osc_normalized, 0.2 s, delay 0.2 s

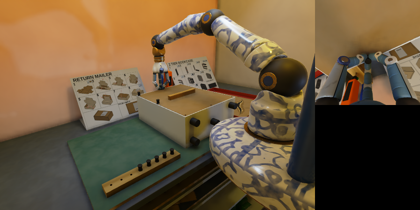R 662 -26 166, 0 -1 -100, 88 47 0, 5, tips 0 -9 144, 10 6 145, -10 7 145. Base. Camera -130 567 434, 76 -54 -35, -60 -80 -7

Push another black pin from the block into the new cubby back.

[-0.003, -0.001, 0.029, 0.000, 0.000, 0.000, 0.68, 0.000, 0.000, 0.000, 0.000, 0.000, 0.000, 0.000, 0.000, 0.000, 0.000, 0.000, 0.000]
